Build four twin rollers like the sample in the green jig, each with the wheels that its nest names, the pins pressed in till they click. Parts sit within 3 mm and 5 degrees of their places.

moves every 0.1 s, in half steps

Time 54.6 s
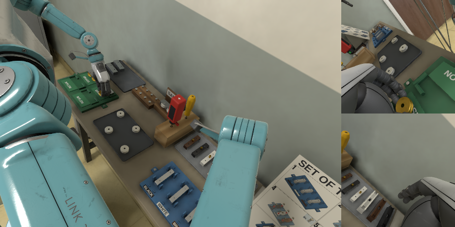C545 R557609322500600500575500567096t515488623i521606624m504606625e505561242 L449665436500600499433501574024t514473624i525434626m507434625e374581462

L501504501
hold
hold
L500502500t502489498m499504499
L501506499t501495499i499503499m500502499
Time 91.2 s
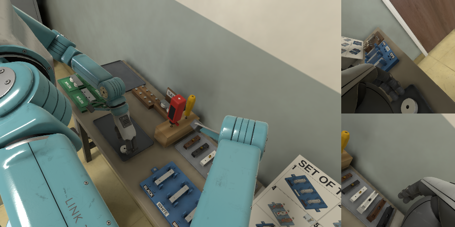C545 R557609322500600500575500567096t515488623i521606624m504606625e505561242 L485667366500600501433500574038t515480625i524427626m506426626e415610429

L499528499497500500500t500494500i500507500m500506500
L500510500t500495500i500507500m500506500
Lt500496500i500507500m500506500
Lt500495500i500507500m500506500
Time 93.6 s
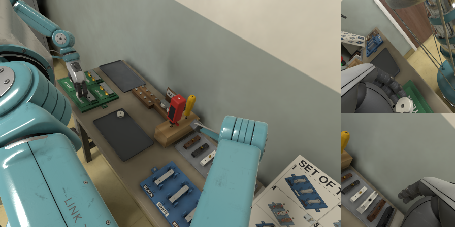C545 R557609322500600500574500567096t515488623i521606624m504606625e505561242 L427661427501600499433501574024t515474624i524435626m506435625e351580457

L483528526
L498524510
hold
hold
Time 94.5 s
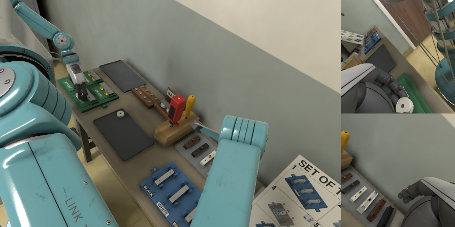C545 R557609322500600500574500567096t515488623i521606624m504606625e505561242 L426665429500600500433500574025t515475625i524435626m506435625e351581457

L501506501503500500500t500501500i500499500m500499500
Lt500501500i500498500m500498500
L500500500500500500500t500501500i500497500m500497500
L499498501t500502500i500497500m500497500
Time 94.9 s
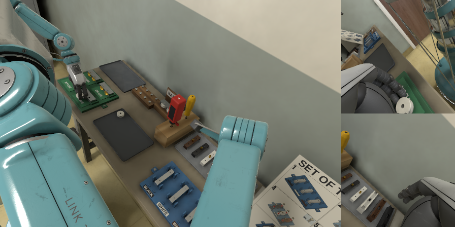C545 R557609322500600500574500567096t515488623i521606624m504606625e505561242 L426666429500600500433500574030t516477625i524432626m506432625e351581457

L491498492t500506500i500493500m500494500
L477498480t500504500
L464500478m500496500
L457500488
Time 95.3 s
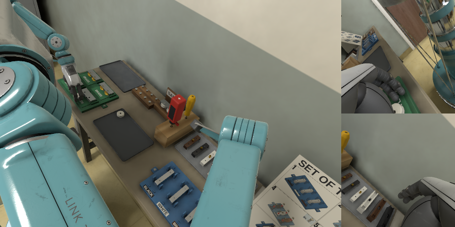C545 R557609322500600500574500567096t515488623i521606624m504606625e505561242 L421666426500600500433500574040t515481625i524425626m506426625e348580456

L460500503
L471500515
L490498522
L510500523
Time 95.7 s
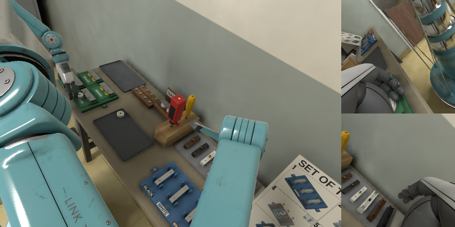C545 R557609322500600500574500567096t515488623i521606624m504606625e505561242 L416666429500600500433500574040t515481625i524425626m506426625e344576455

L523500525
L528500526
L521500521
L511500509
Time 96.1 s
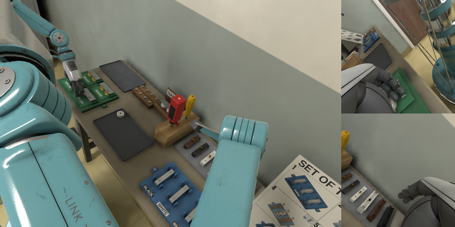C545 R557609322500600500575500567096t515488623i521606624m504606625e505561242 L421666434500600500433500574040t515481625i524425626m506426625e347578456

hold
hold
L497486497t500501500i500499500m500498500
L496472493500502500500t500502500
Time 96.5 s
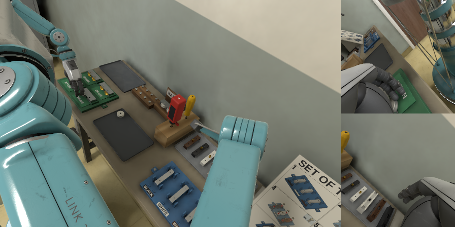C545 R557609322500600500574500567096t515488623i521606624m504606625e505561242 L420664433500600500433500574041t515481625i524425626m506425625e347578456

L516468485500510500500m500498500
L545474478500520500500e540512515
L578486468500530500500
L603494459500538500500
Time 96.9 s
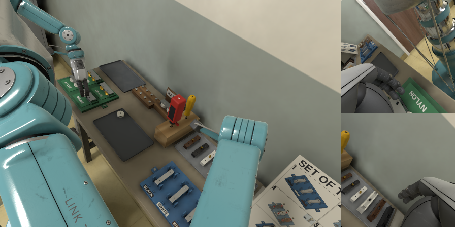C545 R557609322500600500575500567096t515488623i521606624m504606625e505561242 L432659428500600500447500585043t515482625i524424626m506424625e355580458

L614498454500542500500
L616500456500542500500
L614500454500540500500e647532487
L614500454500540500500
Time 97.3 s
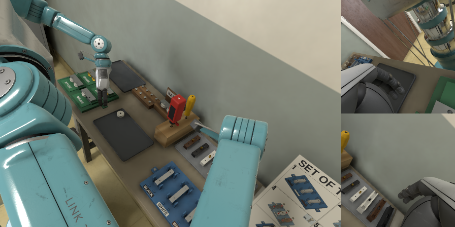C545 R557609322500600500575500567096t515488623i521606624m504606625e505561242 L457659418500600500475500597043t515482625i524424626m506423625e384590458

L604510458500542500500
L588520464500540500500
L561522475501534499500
L536518486501524499500
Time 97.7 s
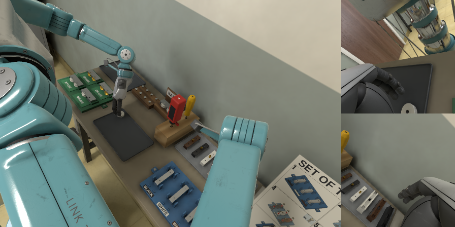C545 R557609322500600500575500567096t515488623i521606624m504606625e505561242 L473663412500600500502500600043t515482625i524424626m506423625e409594448

L516510494501512499500
L506504497501504499500
hold
hold
hold
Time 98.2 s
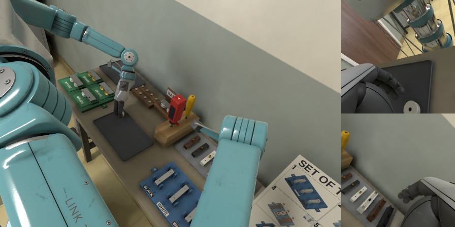C545 R557609322500600500574500567096t515488623i521606624m504606625e505561242 L474664411500600500505500600043t515482625i524424626m506423625e413595446

L499522501t500494500i500507500m500505500
L498542504
L500534503t500494500i500508500m500505500
Lt500495500i500508500m500505500
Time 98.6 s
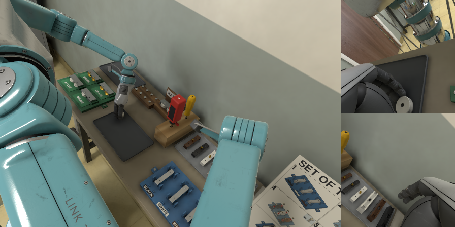C545 R557609322500600500575500567096t515488623i521606624m504606625e505561242 L474670412500600500505500600032t515477625i524431626m506428625e414597444

Lt500495500i499508500m500505500
Lt500498500i499506499m500505500
Lt500500499i499502499m500505500
Lm500505500
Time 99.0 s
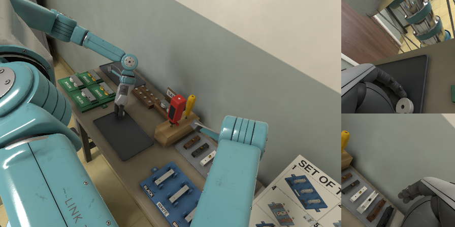C545 R557609322500600500575500567096t515488623i521606624m504606625e505561242 L474670411500600500505500600027t515477625i524435626m506434626e414597444

Lt501492499i500505499m500501500
L499494501t501487498i499507499m500501499
L500480500
L493466501500492500500t501490498i499507498m500503498
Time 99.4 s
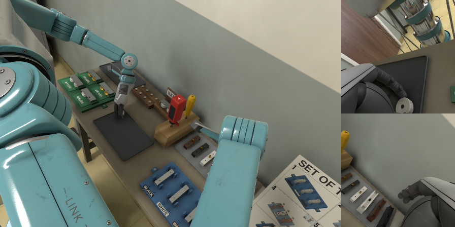C545 R557609322500600500574500567096t515488623i521606624m504606625e505561242 L474668412500600500505500600025t515475625i524436627m506434626e413596445

L479458503500476500500i499508498e457480539
L451462511500458500500
L418472519499444501500t501489498
L394484522499436501500t502488498m500504499
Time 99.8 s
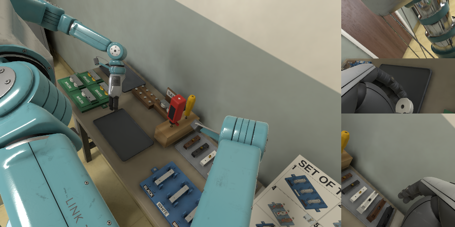C545 R557609322500600500574500567096t515488623i521606624m504606625e505561242 L464660414500600501478499597025t514475625i524436626m506434625e396593455

L387494523499432499500t502487497i498509497
L390498521499438499500m500505498
L394498520497450500500
L413506516499468501500
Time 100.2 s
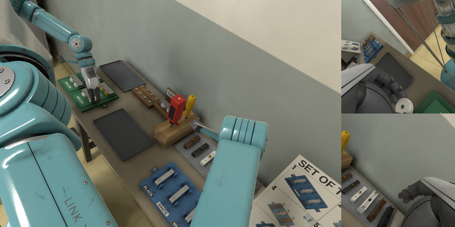C545 R557609322500600500574500567096t515488623i521606624m504606625e505561242 L441659419501600501438500578024t514475625i524437626m507434625e364586458

L438522515499486501500
L467530511
L488526508
L500518503
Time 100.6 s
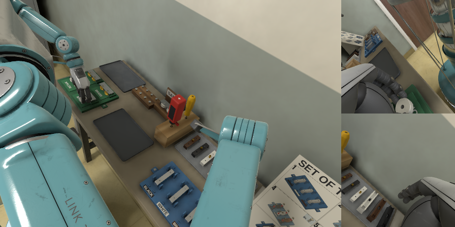C545 R557609322500600500575500567096t515488623i521606624m504606625e505561242 L432664421500600500433500574024t514475625i524437626m507435625e356585457

hold
hold
hold
L501504499t501493499i499504499m500502500
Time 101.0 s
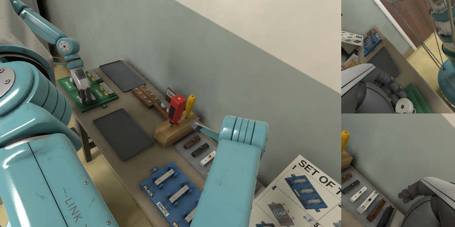C545 R557609322500600500574500567096t515488623i521606624m504606625e505561242 L433665421500600500433500574024t514475625i524437626m507435625e357585457

L503506500t500499500i500501500m500501500
Lt500501500i500499500m500499500
L500502500t500501500i500498500m500498500
Lt500502500i500498500m500497500
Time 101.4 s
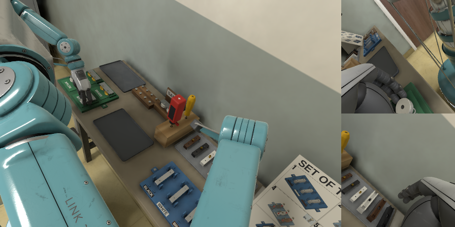C545 R557609322500600500574500567096t515488623i521606624m504606625e505561242 L433666421500600500433500574029t514477625i524434626m507432625e357586457

L497498497t500503500i500497500m500497500
L485496489t501506499i500490499m500493499
L469498480t501503499i500492499m500495500
L458500483
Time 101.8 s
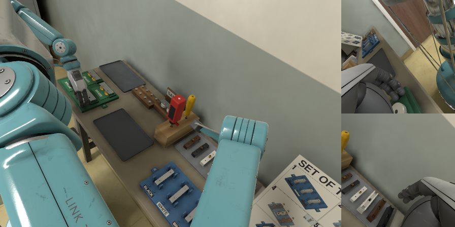C545 R557609322500600500574500567096t515488623i521606624m504606625e505561242 L428666418500600500433500574040t515481624i524426625m507426625e355585456

L458500498
L467500511t500499500
L479500519
L499500523
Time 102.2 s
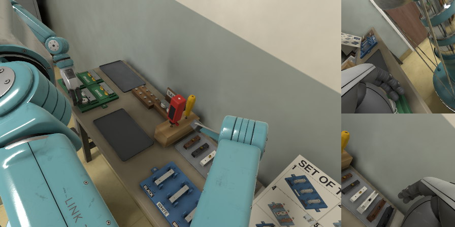C545 R557609322500600500574500567096t515488623i521606624m504606625e505561242 L422666421500600500433500574040t515481624i524425625m507426625e349581456

L517500525
L527500524e521502508
L526500523
L516500515
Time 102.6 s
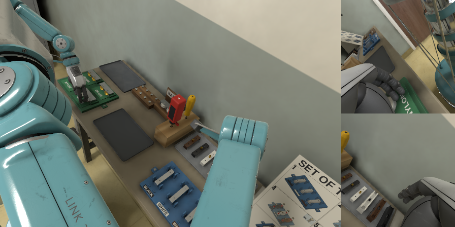C545 R557609322500600500575500567096t515488623i521606624m504606625e505560242 L427666426500600500433500574040t515480624i524425625m507426625e353582457

hold
hold
hold
L497484497
L492470494
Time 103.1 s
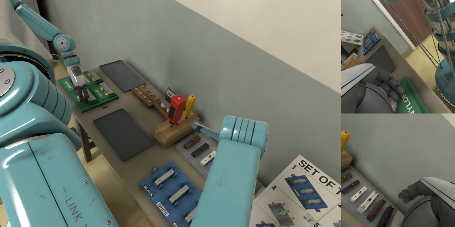C545 R557609322500600500574500567096t515488623i521606624m504606625e505560242 L427665426500600500433500574040t515480624i524425625m507426625e353581457

L493462495
L497462497
L500476500
L500492500
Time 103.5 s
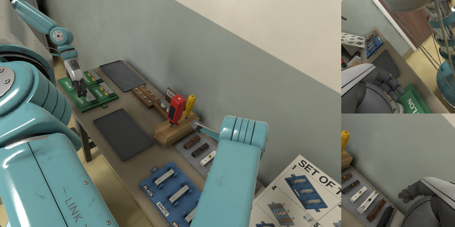C545 R557609322500600500574500567096t515488623i521606624m504606625e505560242 L427657425500600500433500574040t515480624i524425625m507426625e350578457

L500500500500500500500
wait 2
Lt500501500i499499500
Lt500508502i498491502m499508497
Lt500519502i496480502m498522480
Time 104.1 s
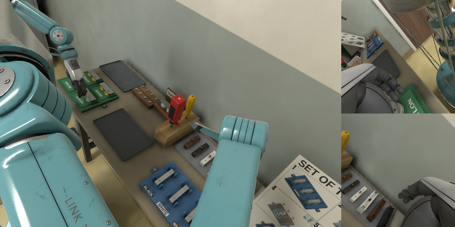C545 R557609322500600500574500567096t515488623i521606624m504606625e505560242 L427657425500600500433500574045t515486625i523419627m506432623e350578457

Lt500525500i494477500m499529461
Lt500523497i494480496m501519456
Li495489497m501507472
hold
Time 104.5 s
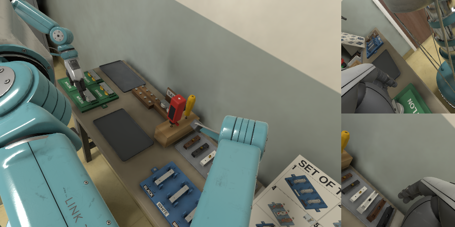C545 R557609322500600500574500567096t515488623i521606624m504606625e505560242 L427657425500600500433500574070t515511623i516396624m506456576e350578457

Lm500500497
hold
hold
L519500510500486500500t501499500i500504501
L544500519500470500500t501494502i500513502
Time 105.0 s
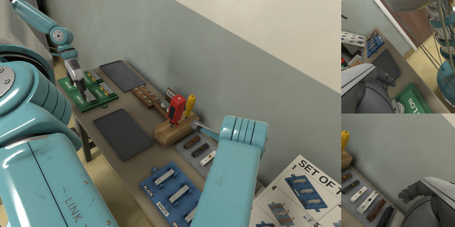C545 R557609322500600500574500567096t515488623i521606624m504606625e505560242 L428658426500600500430500572071t515512623i515396624m506456575e351578457

L579500534500456500500t500489501i500517497
L608500549501446499500t500486500i500514493
L624500555501440499500t500489498i500511486
L629500557500440500500t500491493i501511486
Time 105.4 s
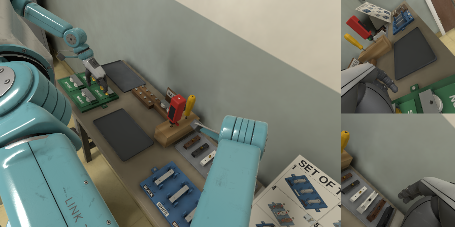C545 R557609322500600500575500567096t515488623i521606624m504606625e505560242 L448658435500600500409500542046t515497624i515417617m506456575e361585459

L630500558500440500500t500489487i501511491e591542497
L630502561501438499500t500490485i501510496
L623508556503438497500t501489489i501506499
L611518549503440497500t501490495i501505500
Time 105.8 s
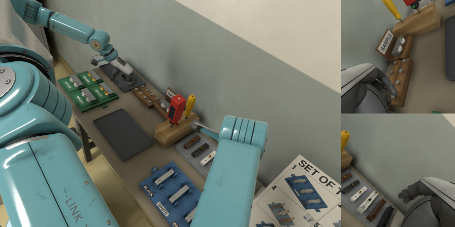C545 R557609322500600500575500567096t515488623i521606624m504606625e505561242 L475658447500600499400500499026t516484608i517429608m506456575e381594456

L579524534501450499500t501490498i500505500
L546524521503462500500t501496499i500501500
L519516510503478500500t500500499i500502499m500500498
L505508503t500501500i500501500m501500500
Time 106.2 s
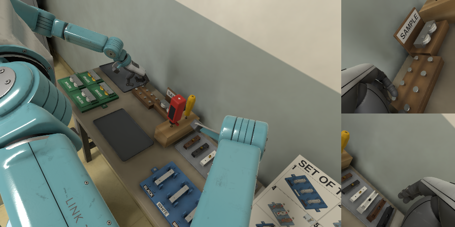C545 R557609322500600500574500567096t515488623i521606624m504606625e505561242 L487663452500600500404500471017t517476606i517432608m506456574e392600450

Lt500497500
Lm500500501
L500500500t500499500i500502500
L500510500t500499500
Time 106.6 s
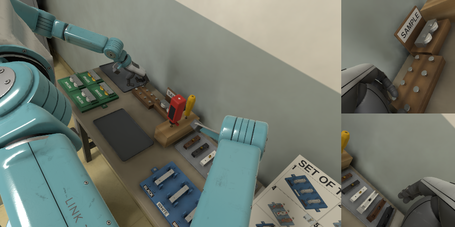C545 R557609322500600500574500567096t515488623i521606624m504606625e505561242 L487663452500600500404500471014t517474606i517434608m506456574e392600450

L499526499t501496500i501505500
L499528496i501505500
L499516499t501496500i501505500
Lt500497500i500505500
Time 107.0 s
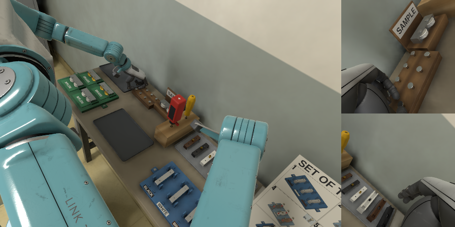C545 R557609322500600500575500567096t515488623i521606624m504606625e505561242 L487667452500600500404500471007t518470607i518439608m506456574e393602449

Lt500497500i500505500
Lt500497500i500505500
Lt500497500i501505500
Lt500497500i501505500
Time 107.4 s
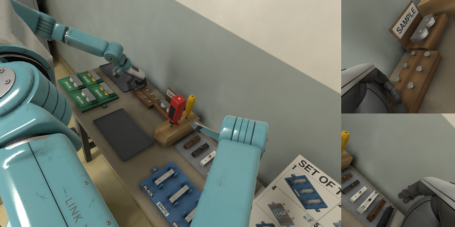C545 R557609322500600500575500567096t515488623i521606624m504606625e505561242 L487667452500600500404500471001t518467607i519444608m506456574e393602449

Lt500500499i500501499
L500496500i500501498m500500498
L500490500m500500497
L500478500t500498499i500502499
